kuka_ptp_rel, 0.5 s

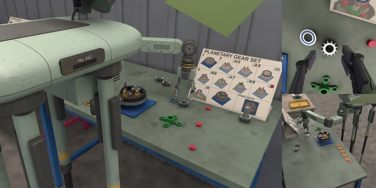R joints -43 108 84 107 71 91 -79, 682 -103 68, -1 1 -100, 25 -97 -1, 60. Torso joints 621. Base. Camera -328 -575 600, 72 54 -44, 60 -80 1

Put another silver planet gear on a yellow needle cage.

PTP_REL {A1 0.11, A2 -0.38, A3 0.65, A4 0.25, A5 0.55, A6 -0.55, A7 -0.16}
